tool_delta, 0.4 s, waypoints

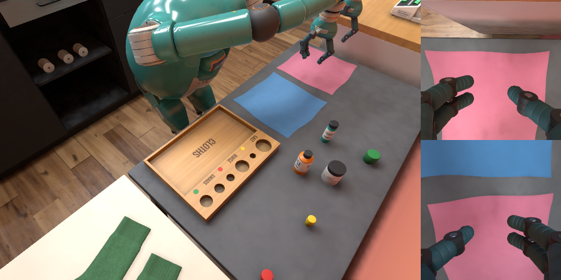R 391 553 835, -1 100 0, -72 -1 70, 39, tips 0 -29 145, 12 27 146, -12 27 146. L 523 545 973, 0 100 0, 71 0 -70, 40, tips 0 29 145, 12 -28 146, -12 -28 146. Base. Camera 654, 0 79 62, 100 -1 0

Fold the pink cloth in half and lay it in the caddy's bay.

R498496544501500496501t500500500i500500500m500500500 L504499550500500496501t500500500i500500500m500500500
